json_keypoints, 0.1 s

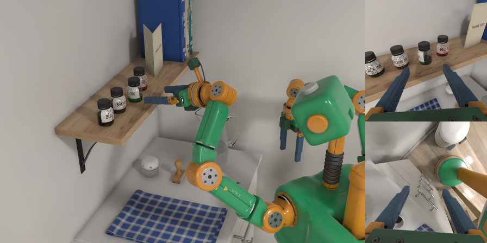R 348 -97 146, -1 0 -100, -100 2 1, 72. L 398 339 435, 87 40 -29, 42 -91 0, 72. Camera -731 783 1021, 80 -36 -49, -43 -90 -2
{"right": {"points": [349.5, -96.9, 266.3, 393.7, -97.9, 145.7, 302.1, -95.9, 146.9]}, "left": {"points": [293.6, 290.6, 470.3, 417.2, 296.8, 435.4, 378.3, 380.7, 435.2]}}

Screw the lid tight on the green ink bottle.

{"done": true}
